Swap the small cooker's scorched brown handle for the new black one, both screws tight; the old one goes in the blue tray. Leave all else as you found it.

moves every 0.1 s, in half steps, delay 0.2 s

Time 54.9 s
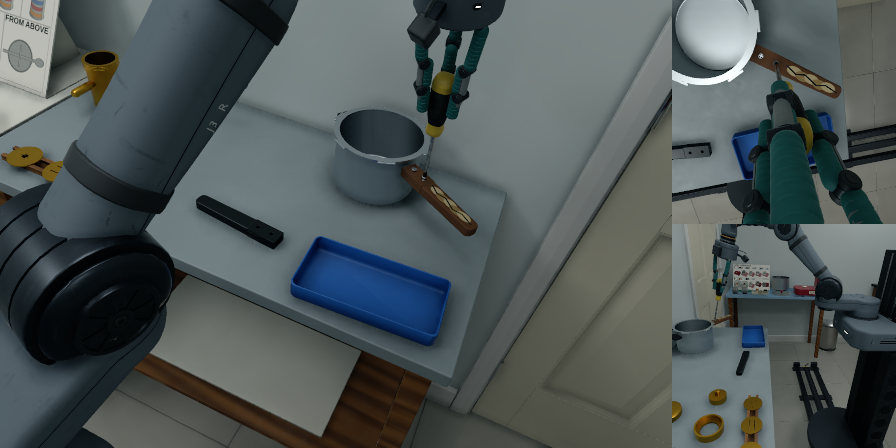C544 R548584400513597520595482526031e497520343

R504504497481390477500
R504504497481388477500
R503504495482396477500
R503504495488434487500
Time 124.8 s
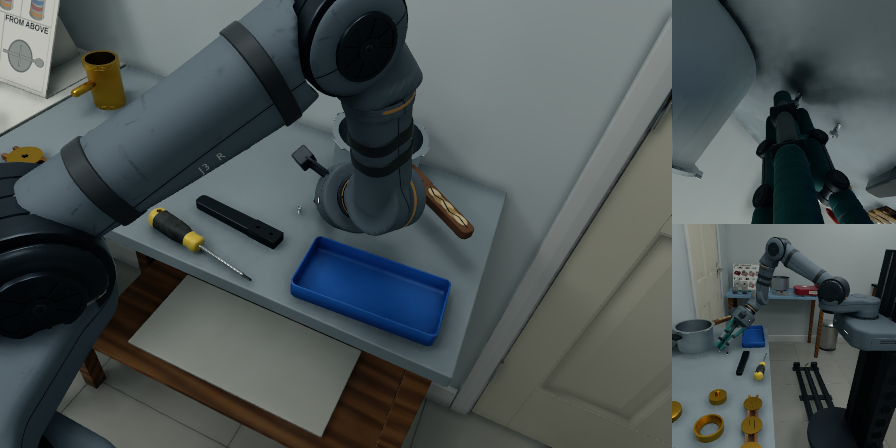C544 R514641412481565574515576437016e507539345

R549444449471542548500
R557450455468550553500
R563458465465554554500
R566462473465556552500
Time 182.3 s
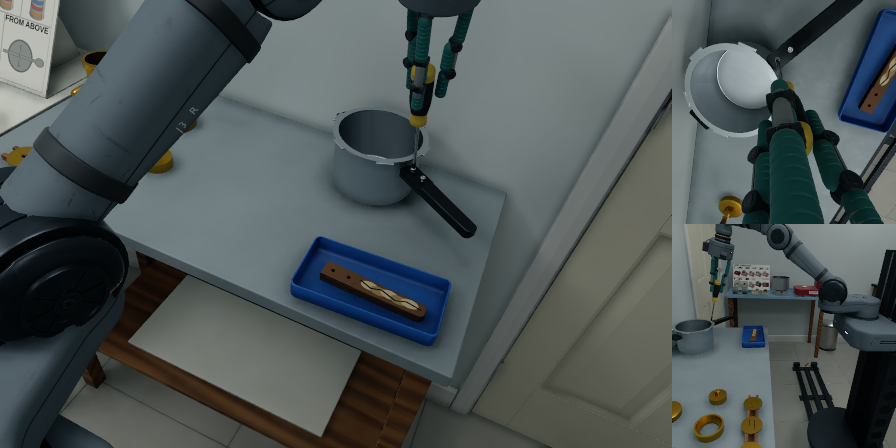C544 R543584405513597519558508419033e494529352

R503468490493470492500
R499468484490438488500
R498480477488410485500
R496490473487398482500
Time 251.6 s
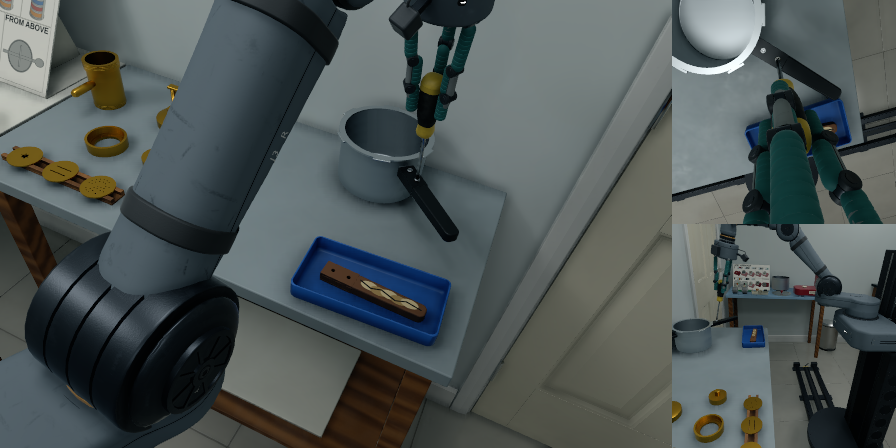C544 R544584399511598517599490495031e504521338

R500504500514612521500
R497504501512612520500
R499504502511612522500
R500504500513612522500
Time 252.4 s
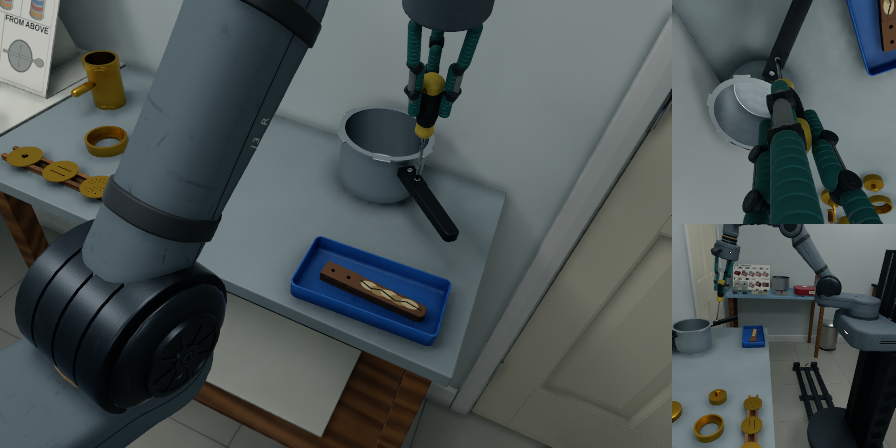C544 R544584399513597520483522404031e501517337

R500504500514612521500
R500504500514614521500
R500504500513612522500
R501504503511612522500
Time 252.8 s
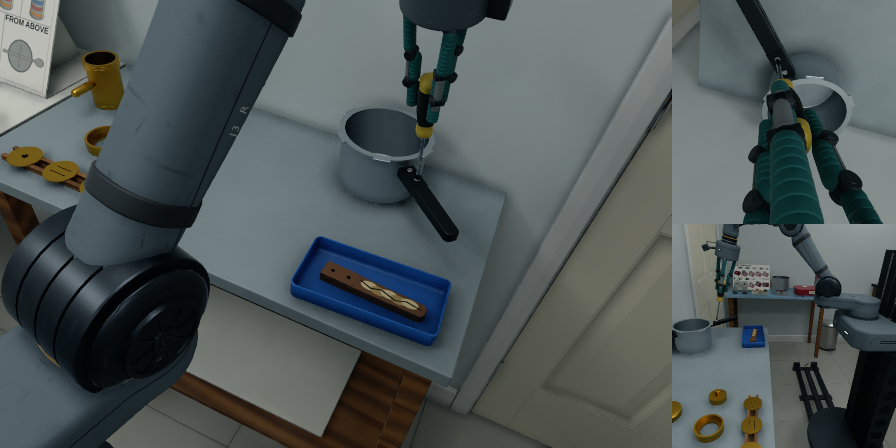C544 R544584399514597520415522452031e498516338

R500504500512612520500e496506512
R500504500512612520500
R501504498512604520500
R500504500507568513500
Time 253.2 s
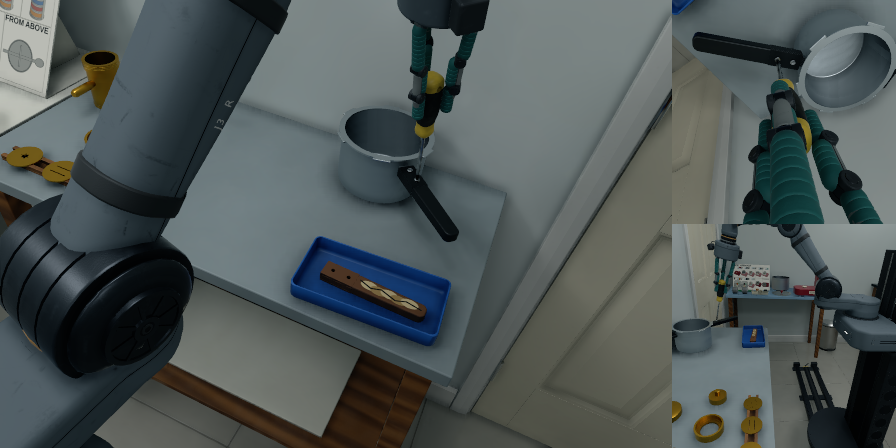C544 R544584399516597518406509534031e496517341

hold
hold
hold
R503496499499500502500
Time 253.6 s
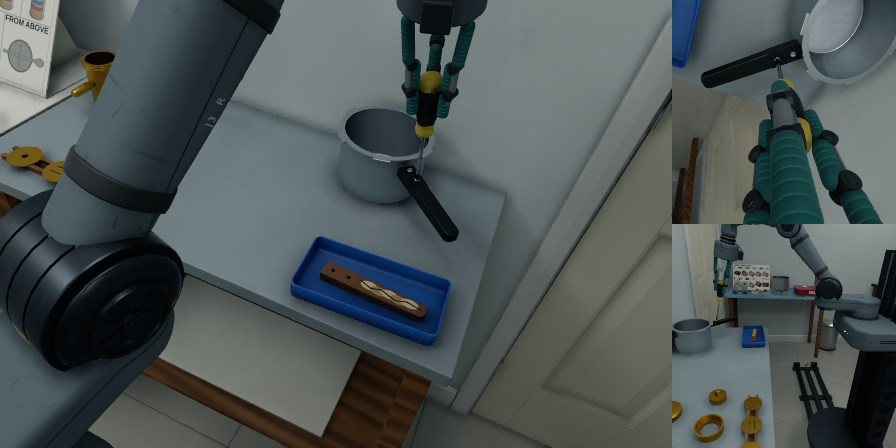C544 R544584399516597517427500568031e495518342

R502490501497492501500
R500490500493452492500
R500494500489410483500
R500496500488392480500
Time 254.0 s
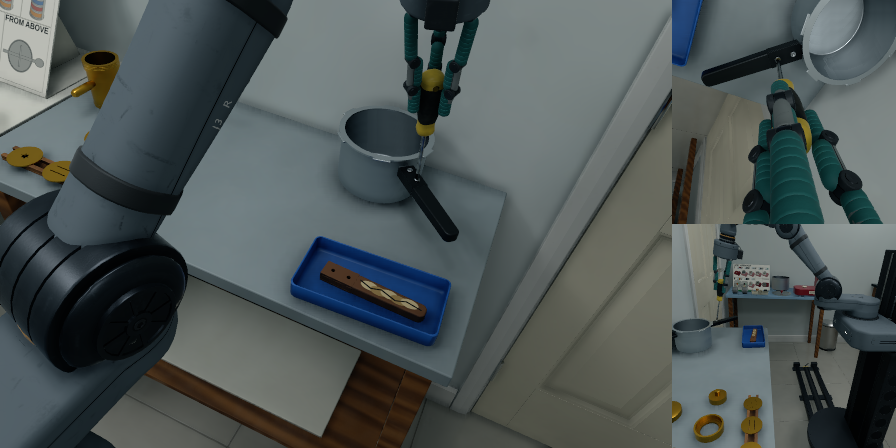C544 R544584399514598516426500567031e496519343

R500498500488388480500
R500500500488388480500
R500498500488388480500
R499498502487388482500
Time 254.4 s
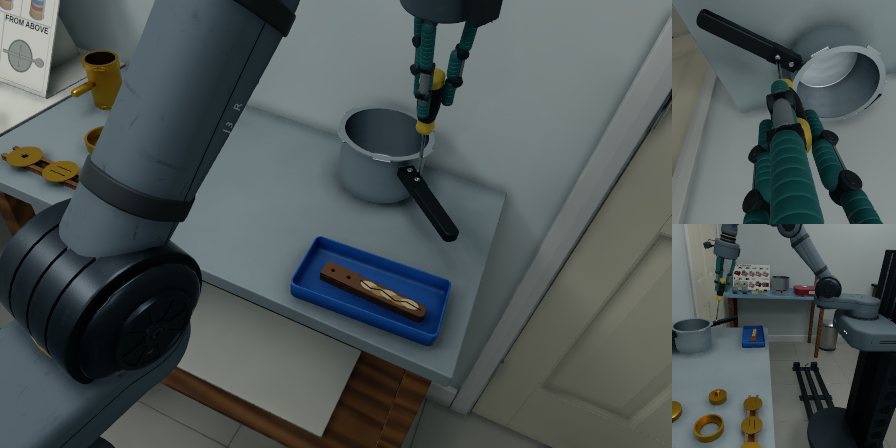C544 R544583399515597518402517488031e497517340

R500500500485388481500
R500500500486388479500
R500500500488388480500
R500498500488386480500
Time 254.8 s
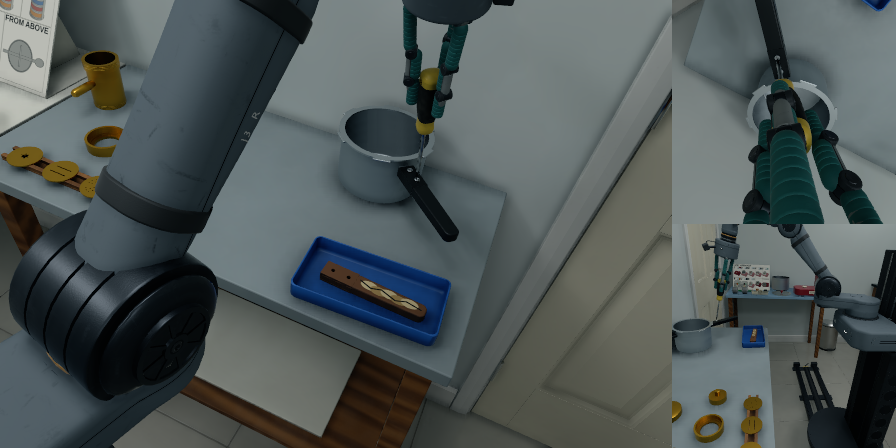C544 R544583399513597519447523419031e499518338

R500500500486386479500
R500500500486388479500
R500500500485390481500
R501500498485388481500
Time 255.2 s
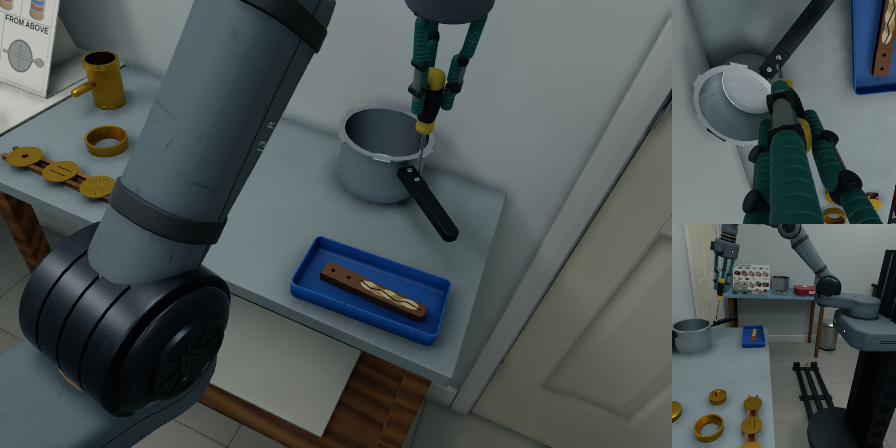C544 R544583399511597519529515406031e502518338

R500500500486386479500
R500500500488388480500
R498500499485388481500
R500500500485388481500
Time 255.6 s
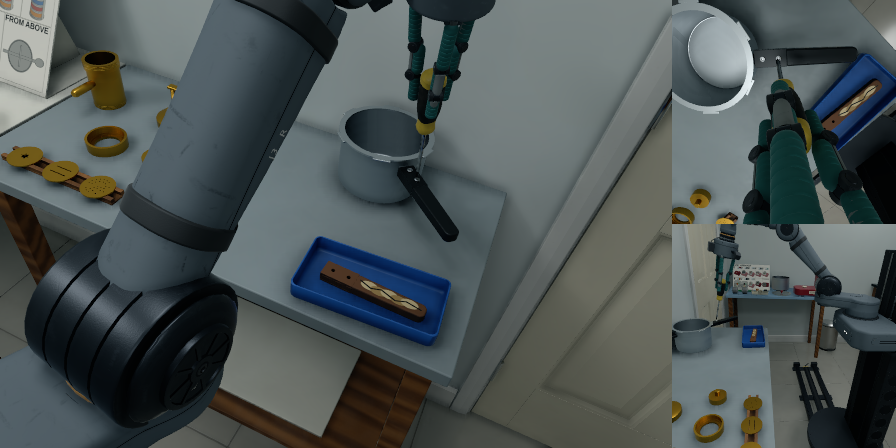C544 R544583399510598518591498458031e504520338

R500500500486388479500
R501500498486388479500
R499500497486388479500
R500500500486388479500
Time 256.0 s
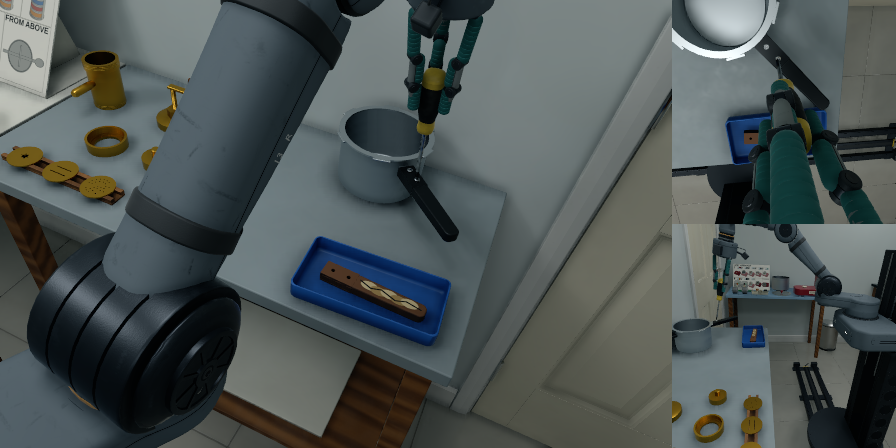C544 R544583399511598516590484540031e505522339

R500500500486386479500
R500498500486388479500
R500500500487396482500
R500506500492434489500
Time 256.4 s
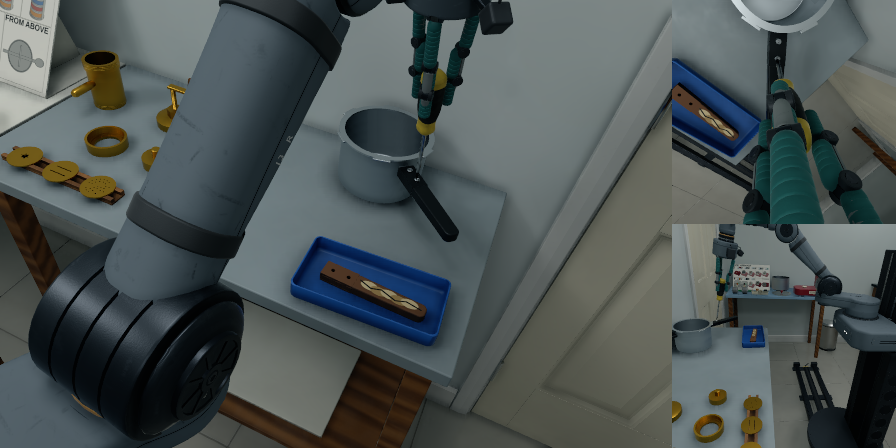C544 R544583399513598515527482595031e505522339

R500510500497484496500
R499508497505542507500
R497506496511588517500e507504499
R499506497513610522500
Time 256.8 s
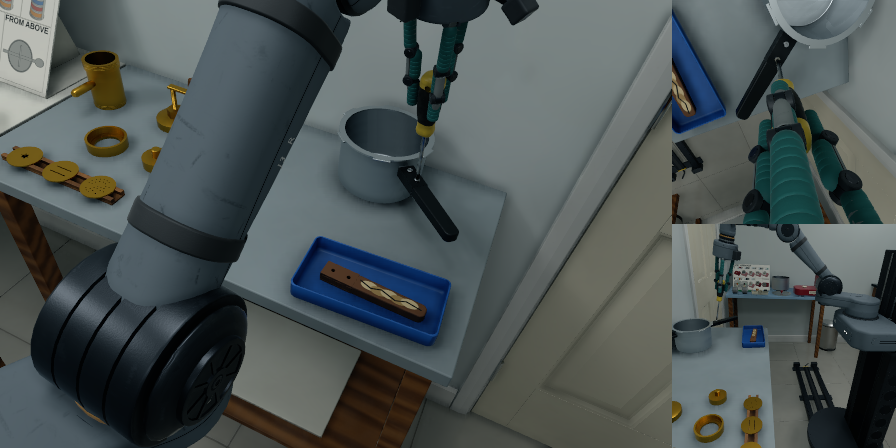C544 R544584399514598515493485599031e504522338

R498506499513612522500
R498506499511612522500
R497506501511612522500
R500506500513612522500
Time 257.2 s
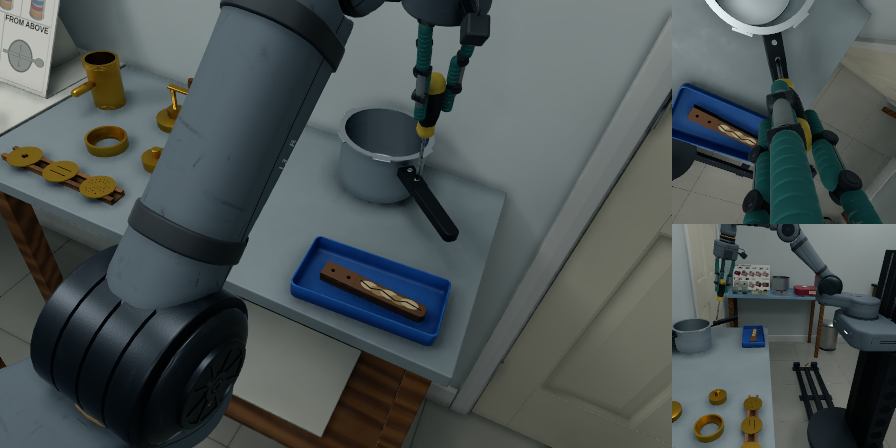C544 R544584399513598516567479571031e505521337

R500506500513612522500
R500506500513612522500
R500504500513614522500
R500504500513614522500e502498496
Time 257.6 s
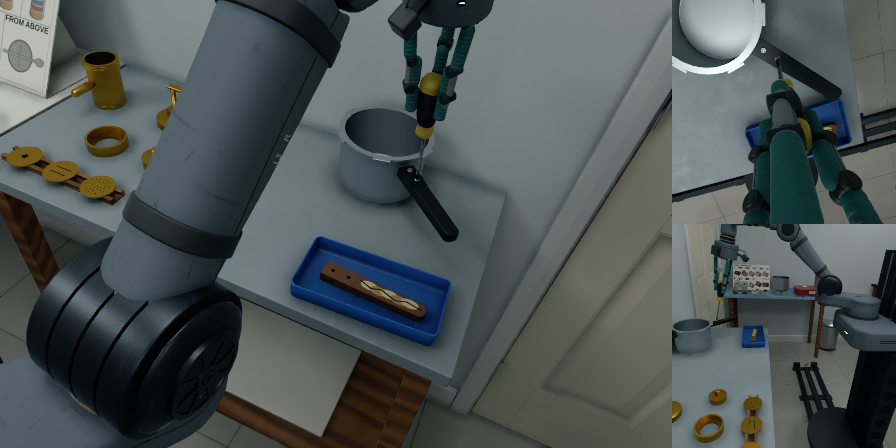C544 R544584399511598517599489496031e504521338

R499504502511612522500
R500504500513612522500
R498504499514612521500
R498504499514612521500
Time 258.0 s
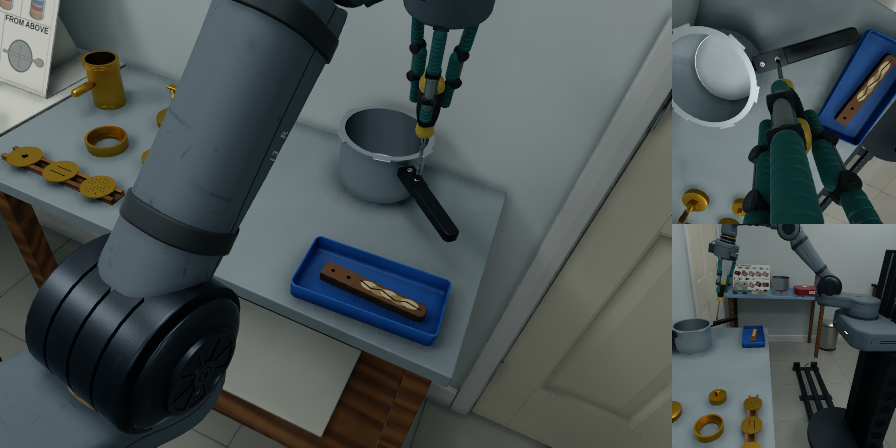C544 R544584399511598519563508423031e504520337

R499504502511612522500
R499504502513612522500
R500504500513614522500
R500504500514612521500
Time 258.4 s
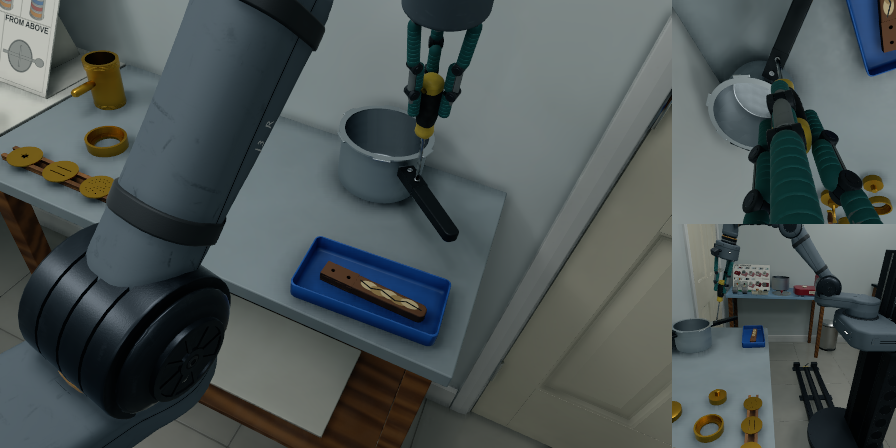C544 R544584399513597520483522404031e501518337

R499504502511612522500
R499504502511612522500
R500504500514614521500
R500504500514614521500e495500506
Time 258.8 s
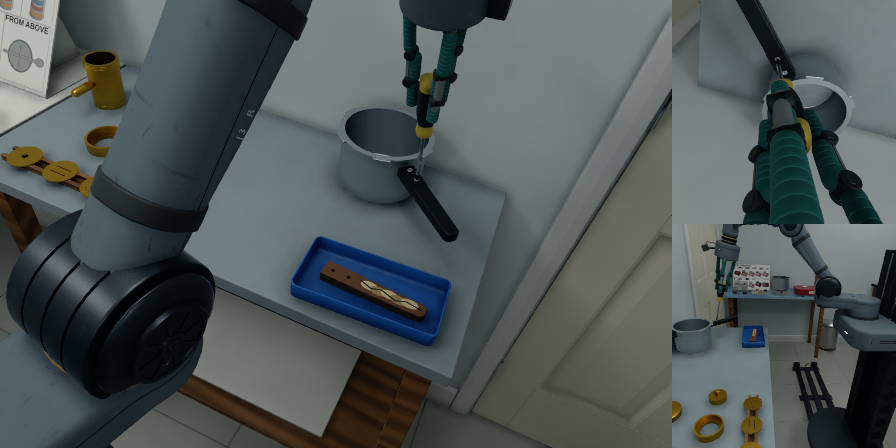C544 R544584399514597520421523443031e498517338

R500504500512612520500
R500504500513612522500
R501504498512604520500
R500504500507566513500
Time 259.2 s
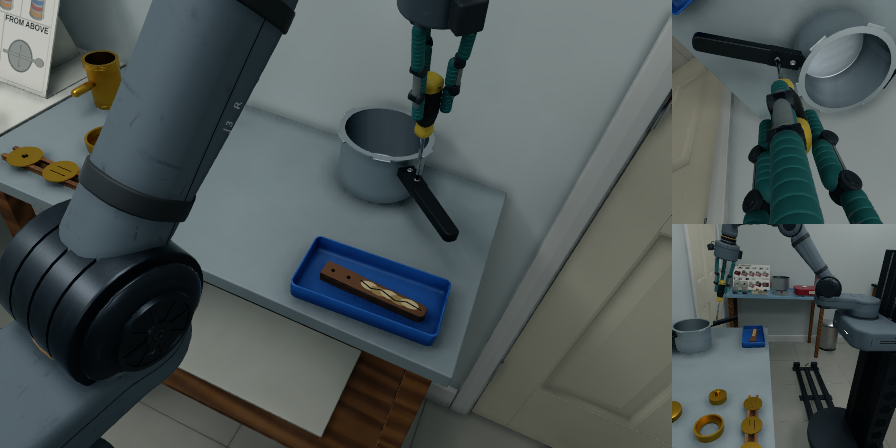C544 R544584399515597518406509534031e496517340

hold
R500504500499504502500
hold
hold
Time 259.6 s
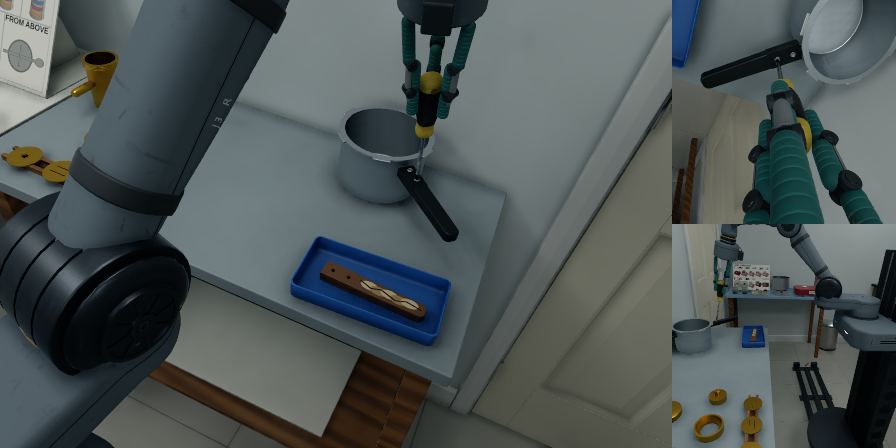C544 R544585399515597517427499568031e495517341

R500496500
R501490503496492498500
R502488501493452492500
R500494500489410486500
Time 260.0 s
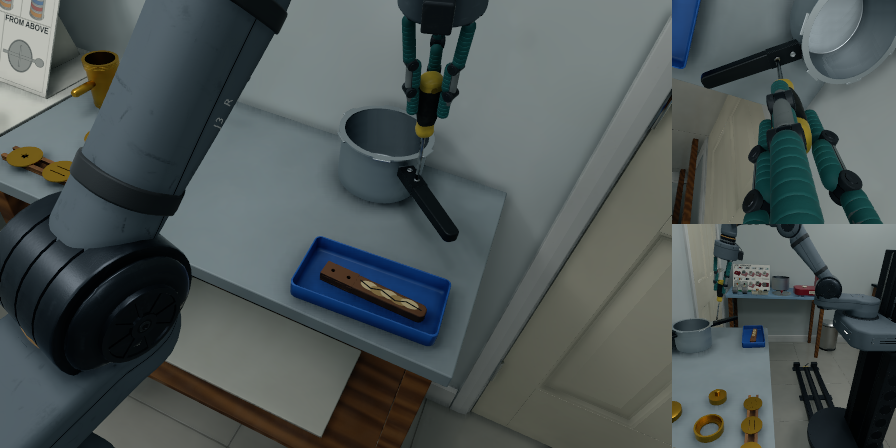C544 R544584399515597517426500568031e496518341

R500498500487392482500
R500500500486388479500
R500500500488388480500
R500498500488388480500
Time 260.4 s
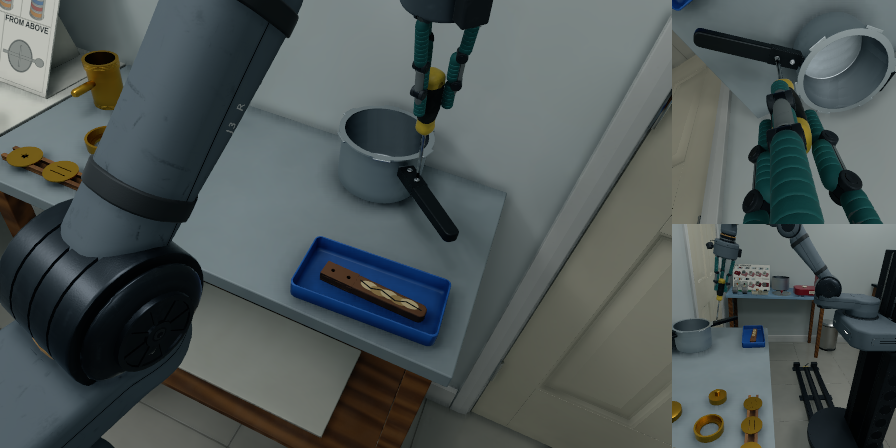C544 R544583399515597517401513510031e497518341

R502498501488388480500
R500498500488388480500
R500500500485388481500
R500498500486388479500
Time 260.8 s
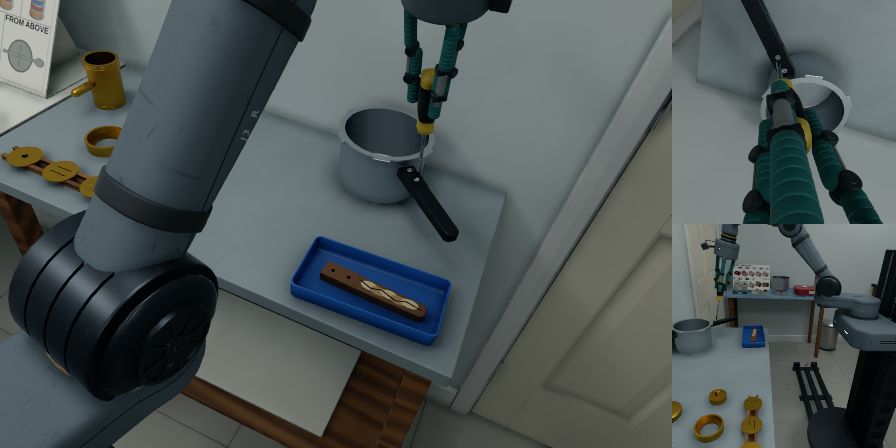C544 R544583399514597519430523432031e499517338

R500500500488386480500
R498500499487386482500
R500500500485388481500
R500500500486388479500
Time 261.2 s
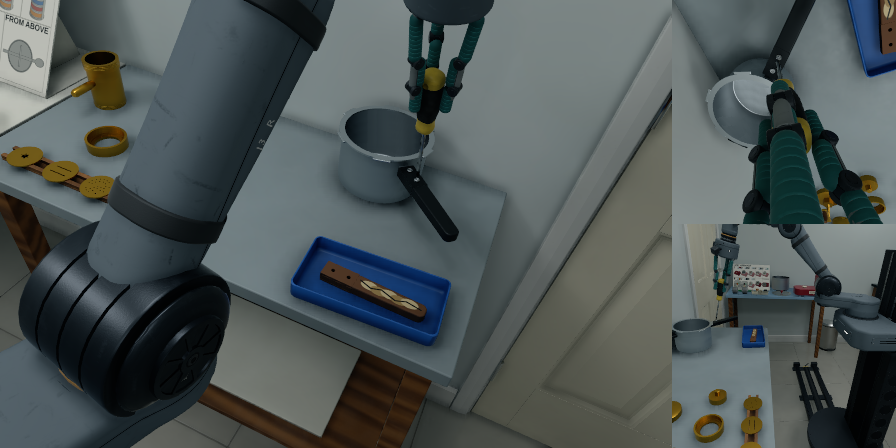C544 R544583399512597520508519402031e502518337

R498500499486388479500
R500500500486388479500
R500500500485388481500
R500500500485388481500
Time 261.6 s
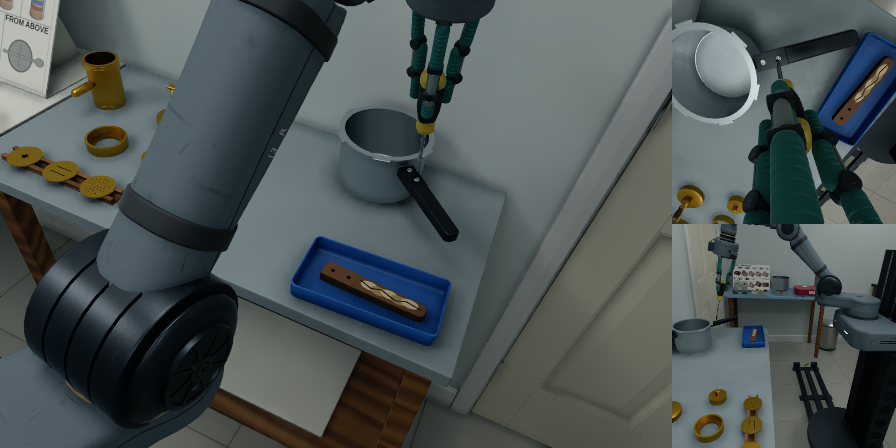C544 R544583399510598518580502440031e504520338

R500500500486386479500
R500500500486386479500
R501500498486388479500
R500500500486388479500
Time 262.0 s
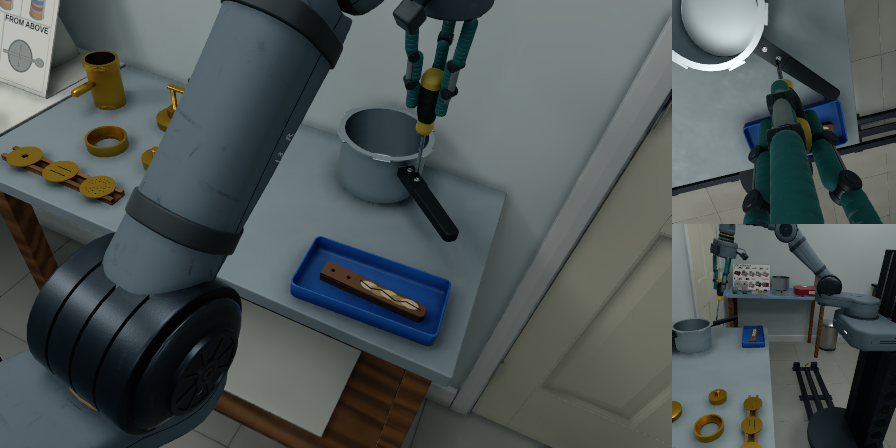C544 R544583399511598516597486521031e505522339

R500500500486388479500
R501500498485388481500
R500500500485388481500
R500500500487396482500e502502492
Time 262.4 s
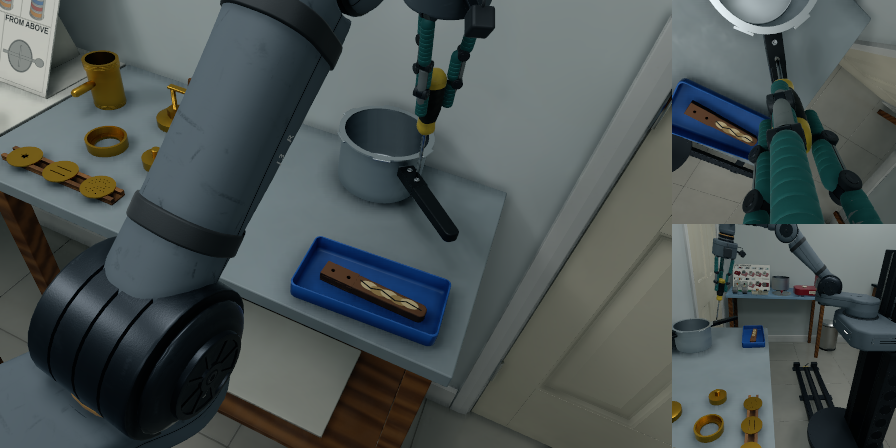C544 R544583399513598515547481586031e505522339

R498506499493434487500
R499510497499482497500
R498508499505540507500
R498506499510582516500
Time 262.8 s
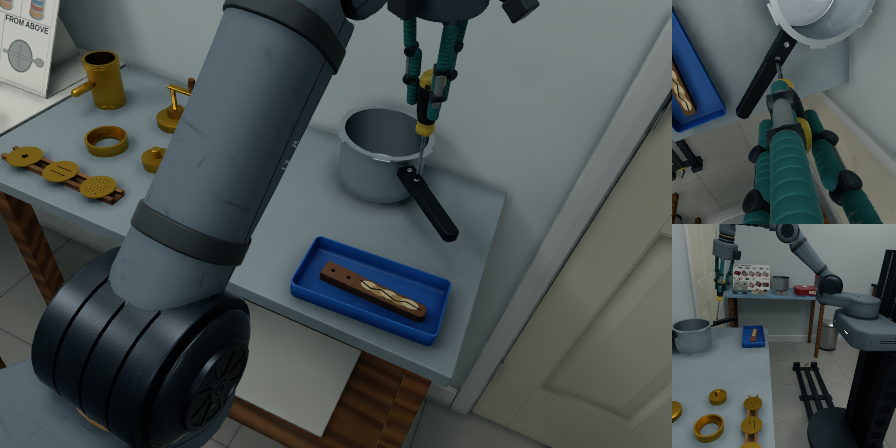C544 R544584399514598515487486598031e505522338

R498506499511600519500
R498506499511604522500
R498506499511604522500
R498506499511604522500
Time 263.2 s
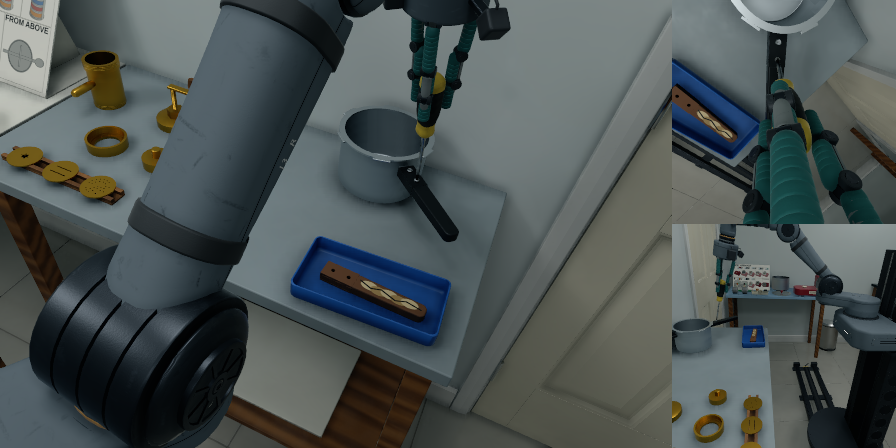C544 R544584399513598515545480587031e505522338

R498506499511606522500
R500504500512606520500e505504498
R500504500512604520500
R500504500512596520500
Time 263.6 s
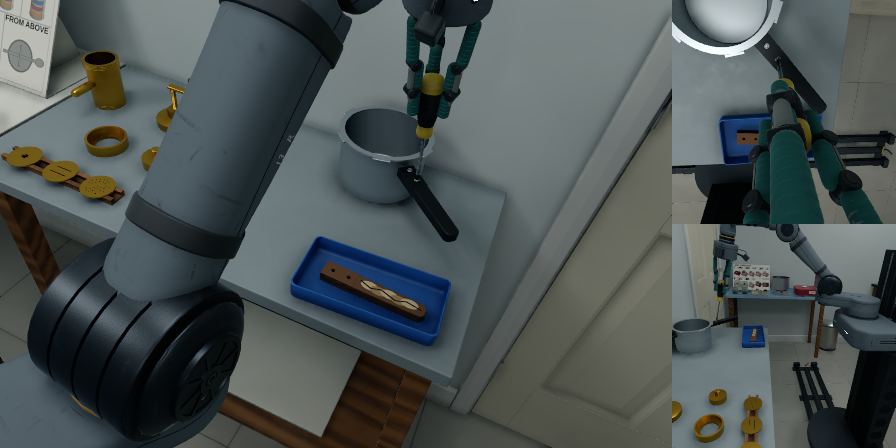C544 R544585399511598516595485527031e505521338

R500504500507562513500
R499504502502524505500
hold
hold
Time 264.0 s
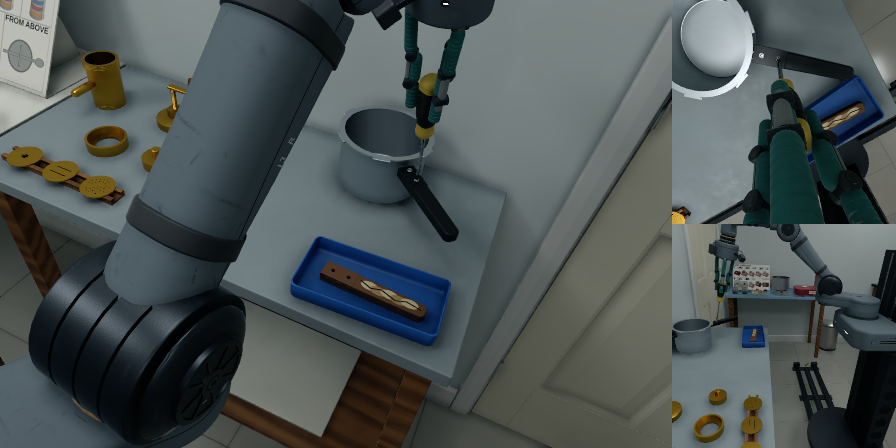C544 R544585399511598517596494471031e505521337

R500504500504530506500
R500504500505558512500
R500504500504544509500
hold
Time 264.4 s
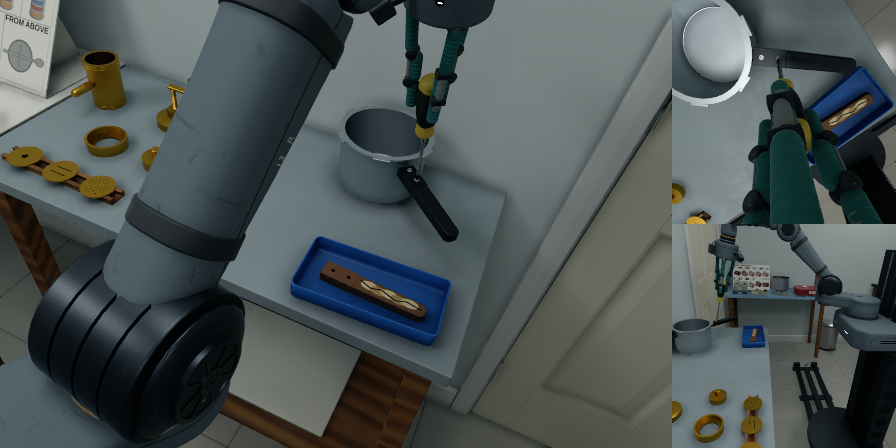C544 R544585399511598518593497462031e505521337

R498504499499502502500
R500504500
hold
R498504499499504502500
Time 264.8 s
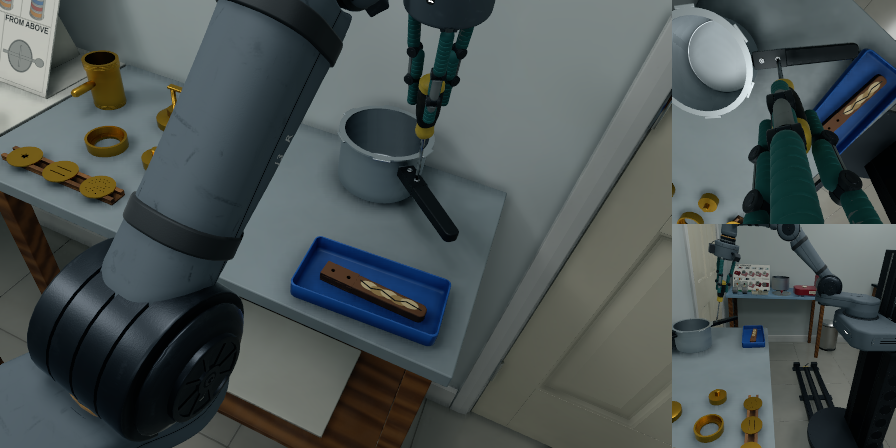C544 R544585399511598518583501445031e505520337

R498504499504532506500
R500504500505556512500
R500504500504542509500
hold
